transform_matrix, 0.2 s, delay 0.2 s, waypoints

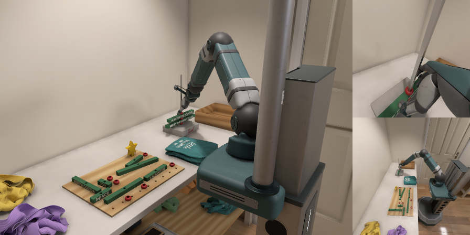R 633 -405 868, 44 16 -88, 35 -94 0, 44, tips 15 7 120, 15 88 121, 6 43 74. Base. Camera -283 837 1371, 57 -75 -33, -80 -61 0
matrix: 0.828 0.347 0.440 0.633 0.309 -0.938 0.158 -0.405 0.468 0.005 -0.884 0.868; gripper: 0.044; thumb: 0.015 0.007 0.120; index: 0.015 0.088 0.121; middle: 0.006 0.043 0.074
base: 0.000 0.000 0.000

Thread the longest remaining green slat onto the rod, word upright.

matrix: 0.832 0.340 0.440 0.633 0.302 -0.941 0.156 -0.404 0.466 0.003 -0.885 0.867; gripper: 0.068; thumb: 0.017 -0.011 0.124; index: 0.015 0.103 0.125
base: 0.000 0.000 -0.001
